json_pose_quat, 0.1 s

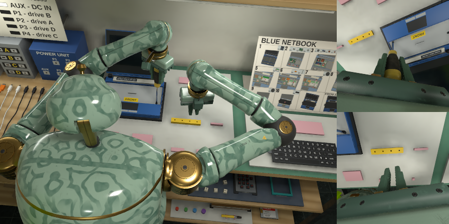R 411 -272 973, 5 1 -100, 17 -99 0, 13. L 517 -127 1021, -1 1 -100, 57 82 0, 29. Base. Camera -251 -205 1842, 60 2 -80, 8 -100 3
{"right": {"position": [0.411, -0.272, 0.973], "rotation": [0.002, -0.996, -0.084, -0.028], "gripper": 0.013}, "left": {"position": [0.517, -0.127, 1.021], "rotation": [0.006, -0.298, -0.955, -0.001], "gripper": 0.029}, "base": [0.000, 0.000, 0.000]}

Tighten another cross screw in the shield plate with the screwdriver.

{"left": {"position": [0.516, -0.130, 1.020], "rotation": [-0.004, -0.511, -0.860, -0.003], "gripper": 0.000}}
